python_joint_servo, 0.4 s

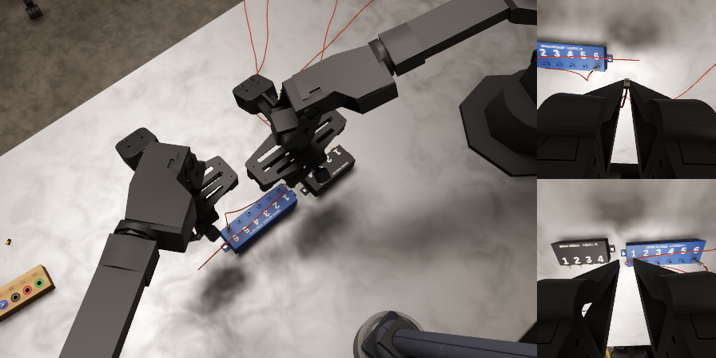R joints 62 18 91 1 71 68, 260 -85 90, -1 0 -100, 11 99 0, 15. L joints 57 24 81 1 76 51, 306 78 97, -3 1 -100, 10 99 0, 5. Camera 57 194 799, 29 -32 -90, -73 -68 0
right.servo_j([1.086, 0.322, 1.589, 0.014, 1.233, 1.192])
right.gripper.move(0.015)
left.servo_j([1.002, 0.420, 1.411, 0.022, 1.330, 0.892])
left.gripper.move(0.005)

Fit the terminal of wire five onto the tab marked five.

right.servo_j([0.994, 0.099, 1.881, 0.003, 1.152, 1.104])
right.gripper.move(0.049)
left.servo_j([1.102, 0.602, 1.146, 0.020, 1.416, 0.983])
left.gripper.move(0.000)
